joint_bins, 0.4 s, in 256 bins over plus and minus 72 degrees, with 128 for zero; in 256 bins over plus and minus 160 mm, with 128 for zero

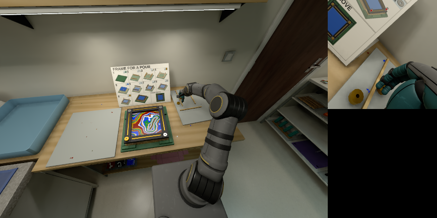R joints 35 39 31 89 -26 21 5, 610 -81 62, 0 0 -100, 100 0 0, 37, tips 13 14 104, 20 64 106, 5 64 105. Torso joints 583. Base. Head -9 49. Camera 17 147 653, 65 -10 -75, -15 -99 0

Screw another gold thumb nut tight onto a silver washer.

118 132 119 129 125 121 136 118 128 128 128 128 128 128 128 128 128 128 128 128 128 128 128
